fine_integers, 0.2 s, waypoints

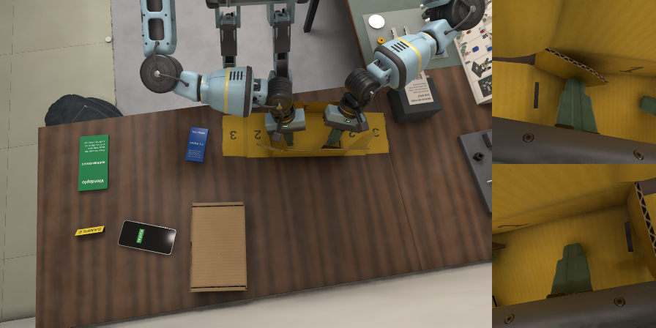R 477 62 17, 32 23 -92, -3 -97 -25, 0. L 498 184 30, 49 -28 -82, -21 -96 20, 0. Base. Camera 810 -111 1008, -26 3 -96, 8 100 1
47663,6217,1717,-28591,1074,-4643,0,49788,18430,2978,27743,-2208,7843,0,0,0,0

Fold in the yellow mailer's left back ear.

47557,6231,528,-28675,1093,-4500,0,49514,18753,3879,27737,-2390,7773,4,-22,-31,0
